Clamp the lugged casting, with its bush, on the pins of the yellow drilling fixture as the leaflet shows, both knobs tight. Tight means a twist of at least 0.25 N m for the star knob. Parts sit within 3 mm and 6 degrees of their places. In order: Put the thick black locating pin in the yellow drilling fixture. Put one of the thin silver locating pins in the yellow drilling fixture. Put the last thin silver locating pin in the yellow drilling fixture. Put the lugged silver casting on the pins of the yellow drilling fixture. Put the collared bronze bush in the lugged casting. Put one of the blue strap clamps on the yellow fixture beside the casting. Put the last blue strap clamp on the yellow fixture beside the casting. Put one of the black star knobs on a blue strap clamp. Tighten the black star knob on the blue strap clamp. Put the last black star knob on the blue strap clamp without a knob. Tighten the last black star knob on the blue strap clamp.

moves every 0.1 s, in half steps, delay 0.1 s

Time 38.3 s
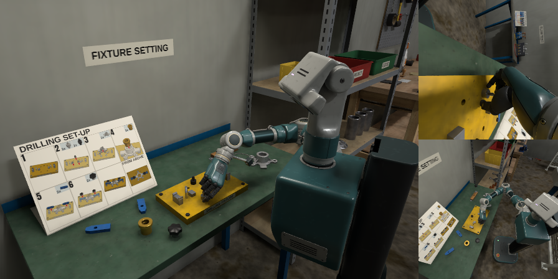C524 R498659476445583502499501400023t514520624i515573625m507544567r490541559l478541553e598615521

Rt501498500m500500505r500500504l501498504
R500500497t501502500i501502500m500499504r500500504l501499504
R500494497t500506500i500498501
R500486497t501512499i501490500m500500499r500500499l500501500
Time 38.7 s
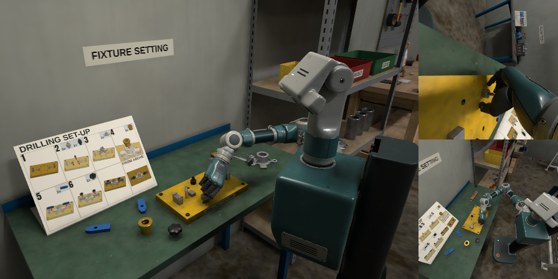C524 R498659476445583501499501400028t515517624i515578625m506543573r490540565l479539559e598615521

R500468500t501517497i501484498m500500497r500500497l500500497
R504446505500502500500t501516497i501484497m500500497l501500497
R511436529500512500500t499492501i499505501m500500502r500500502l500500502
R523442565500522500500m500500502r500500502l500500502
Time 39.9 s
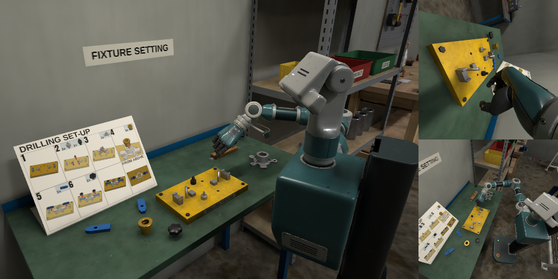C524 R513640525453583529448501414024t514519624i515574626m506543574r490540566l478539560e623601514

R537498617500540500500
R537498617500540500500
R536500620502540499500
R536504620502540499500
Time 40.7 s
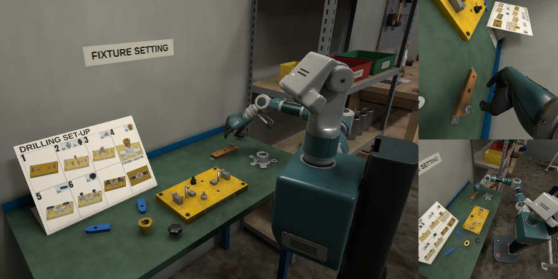C524 R529642576475583549410500456024t514519624i515574626m506543574r490540566l478539560e624601513

R514532549503518500500
R507528522503510500500
R502516506
R499508498
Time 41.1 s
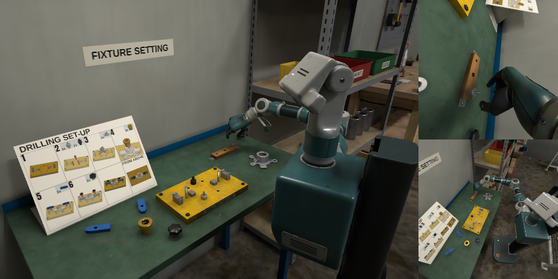C524 R532649586481583552406500466024t514519624i515574626m506543574r490540566l478539560e622603515

hold
hold
hold
R504506495
R505518494
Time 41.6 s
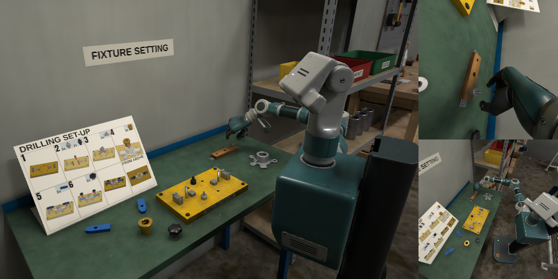C524 R532649586481583553406500466024t514519624i515574626m506543574r490540566l478539560e621603515

R504528495
R502534496498502501500t501503500i500497500
R500532497i500496499
R500524497500500500500t501509499i501490498m500500498r500500498l501500498
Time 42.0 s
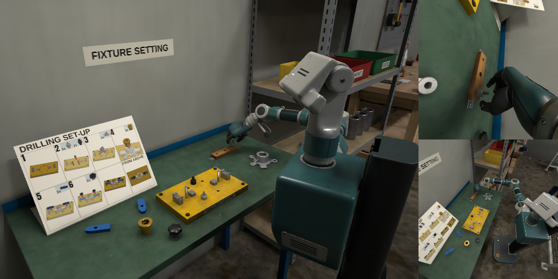C524 R533656585481583552406500467022t515521624i515573626m506543574r490540566l478539560e622604515

R500512497t500501500i500498500m500501500r500499500l501500500
Rt500505499i500494499m500500499r500500499l500500499
Rt499497501i499504501m500500502r500500501l500500501
Rt500500501i500500501m500500501
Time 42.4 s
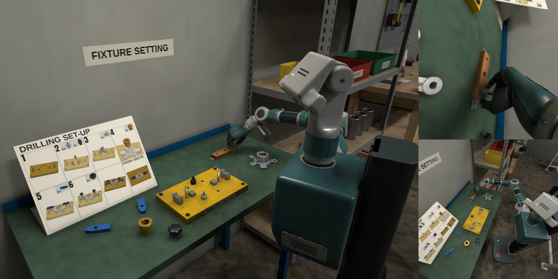C524 R533659585481583552406500467014t515526624i515567625m506543573r490540565l479539559e621604515

Rt500503501i500498501
Rt500505500i500495500
Rt500506500i500494500
Rt500505500i500499500
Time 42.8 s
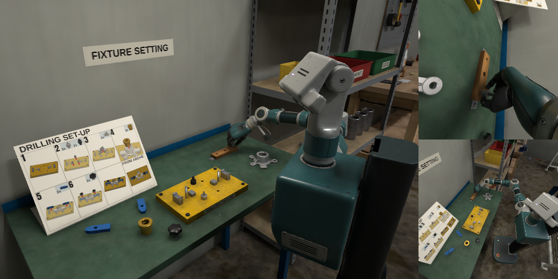C524 R533659585481583552406500467012t515528625i515566626m506543574r490540566l479539559e621604515

Rt500502500
Rt501506498i501492498
Rt501511496i502484495m500500497r500500497l500500498
Rt502516494i503480493l501500497
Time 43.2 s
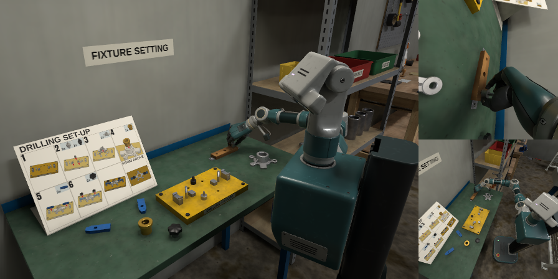C524 R533659585481583552406500467009t515530624i515565626m506544574r490540566l479539559e621604515

Rt501516495i503482494m500500497r500500497
R500496497m500500497r500500497l501501497
R502490496m500500497r500500497
R502482496m500500497r500500497l500500498
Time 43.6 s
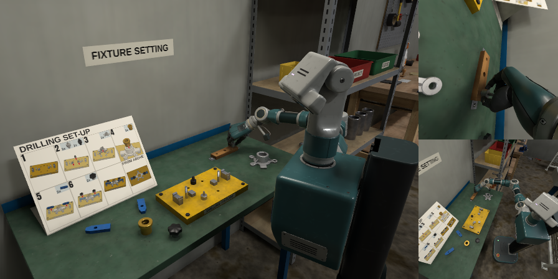C524 R533658585481583552406500466008t516531624i516563625m507544570r490540562l479540556e621604515

R500470497t501516495m500500497r500500497l500500498
R500464497
R499468496m500500497r500501497l500501498
R499476496
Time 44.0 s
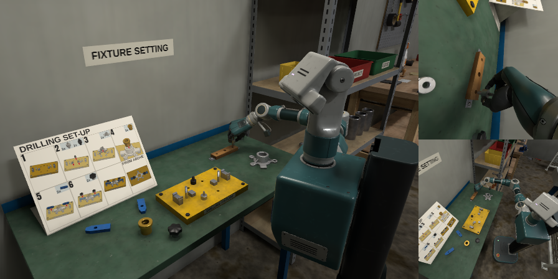C524 R533653585481583552406500467008t515530624i516563625m507544567r490540559l479540553e622603515

Rm500500497l500501498
hold
R500498497t502516495m500501498r499501499l500501499
hold
R500496497
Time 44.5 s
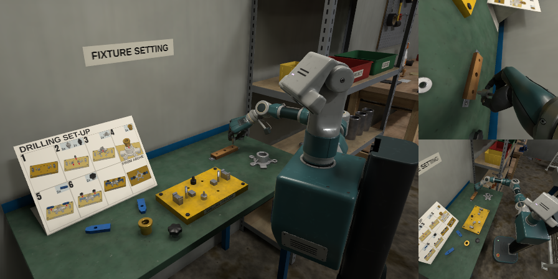C524 R533651585481583552406500467008t515530624i516563625m507544563r490541557l478541551e622603515

R501486494r500502499
R500474493500498500500
R497456480500494500500
R494442462500488500500
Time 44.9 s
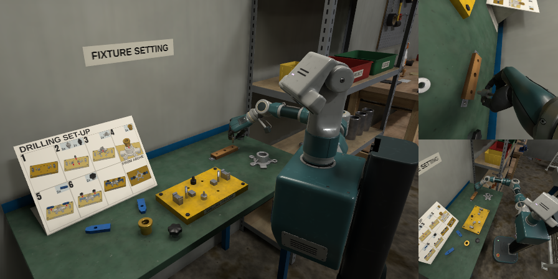C524 R533649585481583552406500466008t515530624i516563625m507545563r490543556l478542551e622603514

R489436431503476500500
R482442404503466500500
R479456387500458500500
R477468378500456500500
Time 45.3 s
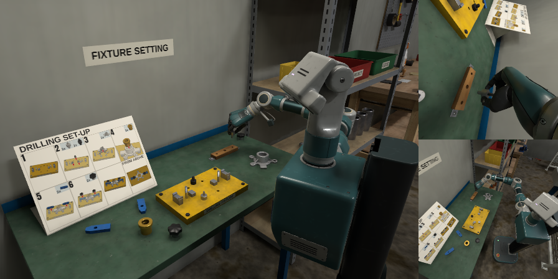C524 R530637572473583550412500452008t515530624i516563625m507545563r490543555l478542551e626599512

R475480372500454500500
R474488370501452502500
R474494370501452502500
R475498372500452500500
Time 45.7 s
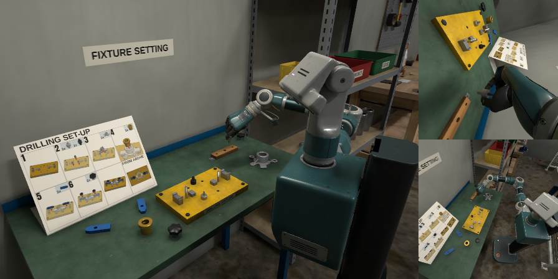C524 R524632546459582539432501426008t515530624i516563625m507545563r490543555l478542551e629597510

R475504372500452500500
R472508371500452500500
R472516371498452501500
R473524376500454503500
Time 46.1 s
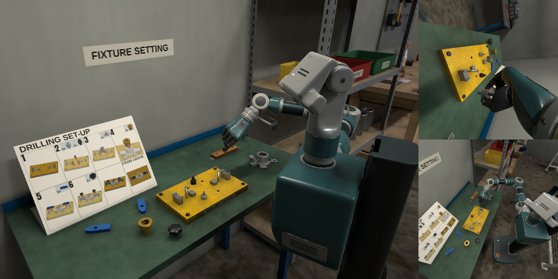C524 R518633519448582524461502408008t515530624i516563625m507545563r490543555l478542551e627598512

R476538383501458502500
R479550394500462500500
R485560422500472500500
R489562451500482500500e480516510
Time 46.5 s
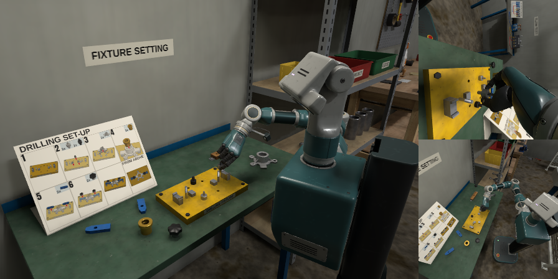C524 R513641495443582507491502400008t515530624i516563625m507545563r490543555l478542551e619604516

R497548475
R499530488t503516495
R502514496
hold
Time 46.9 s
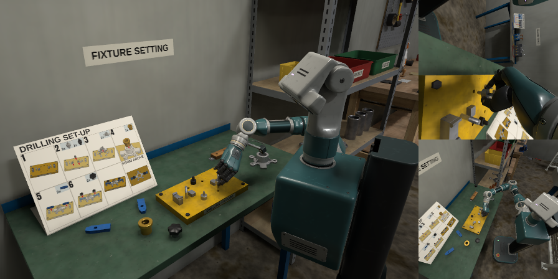C524 R511651488442582502499502400008t516530624i516563625m507545563r490543556l478542551e616607517

hold
hold
hold
R499504496504498502500
R497510492508498501500
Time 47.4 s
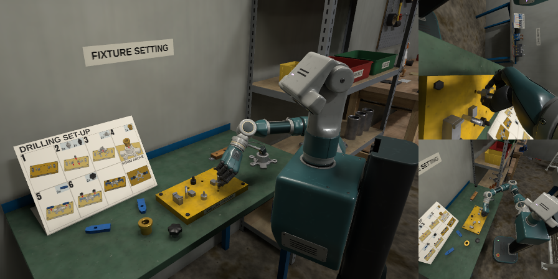C524 R512652488442582502499502400009t517530624i516563625m507545563r490543555l478542551e616607517

R497512492507500500500
R499514496
R500518497
R502520499
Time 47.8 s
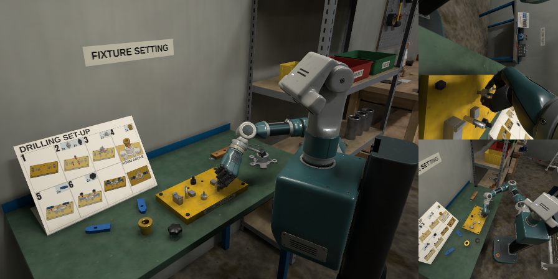C524 R511655487442581505499505400009t517530624i516563625m507545563r490543555l478542551e615608517

R500520497
R500516497
R500508497
hold
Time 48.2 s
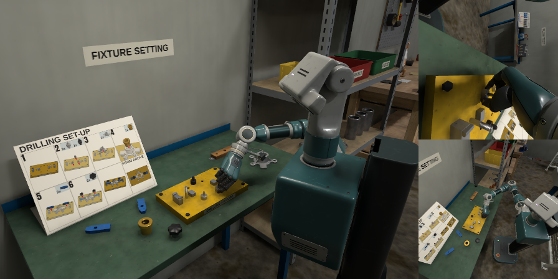C524 R511658487442581505499505400009t517530624i516563625m507545563r490543556l478542551e615609517

hold
R500504497t501509498i501492498
Rt499500500i500499500
Rt500499500i500501500
Rt500499500i500502500
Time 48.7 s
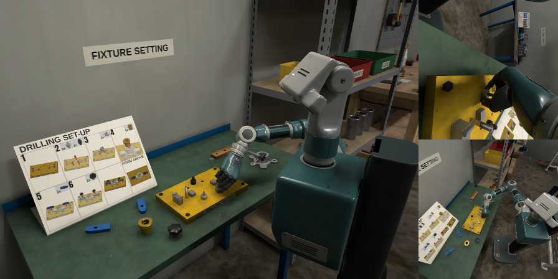C524 R511658487442581505499505400010t517529624i516563625m507545563r490543556l478542551e615609517

Rt500499500i500503500
Rt500498499i500504500
Rt499491500i500511501m500499504r500498504l500499503
R500502497t499492500i500512501m500499506
